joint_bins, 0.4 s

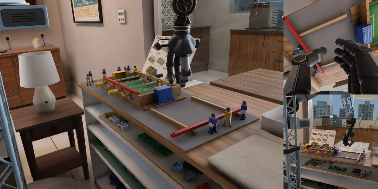R joints 46 52 12 103 -11 27 -99, 605 -378 166, 2 7 -100, 35 94 7, 21, tips 0 -23 176, 30 22 178, 0 21 178, -30 22 178. Torso joints 730. Base. Camera 53 -1098 420, 44 84 -32, 88 -48 -6

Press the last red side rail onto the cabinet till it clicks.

148 160 141 69 113 164 64 35 128 128 128 128 128 128 128 128 128 128 128 128 129 128 128 128
